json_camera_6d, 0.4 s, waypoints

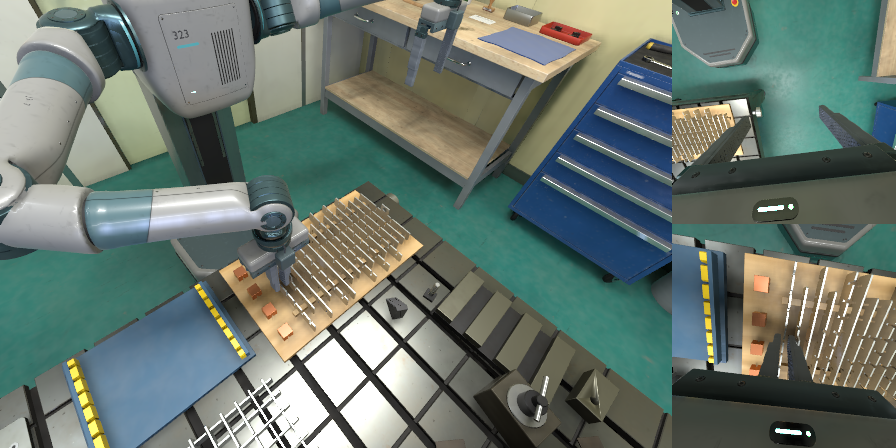R -126 130 673, -8 63 77, 75 -48 46, 13. L 248 -419 836, -8 63 77, 72 -50 48, 128. Base. Camera 662, 8 -63 -77
{"right": {"position": [-0.126, 0.130, 0.673], "rotation": [-0.660, -0.613, 0.434, 0.747, -0.476, 0.464], "gripper": 0.013}, "left": {"position": [0.248, -0.419, 0.836], "rotation": [-0.688, -0.595, 0.415, 0.721, -0.499, 0.480], "gripper": 0.128}, "base": [0.000, 0.000, 0.000]}

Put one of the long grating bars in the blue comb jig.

{"right": {"position": [-0.127, 0.138, 0.682], "rotation": [-0.660, -0.614, 0.434, 0.747, -0.475, 0.464], "gripper": 0.013}, "left": {"position": [0.248, -0.419, 0.836], "rotation": [-0.688, -0.595, 0.415, 0.721, -0.499, 0.480], "gripper": 0.128}, "base": [0.000, 0.000, 0.000]}
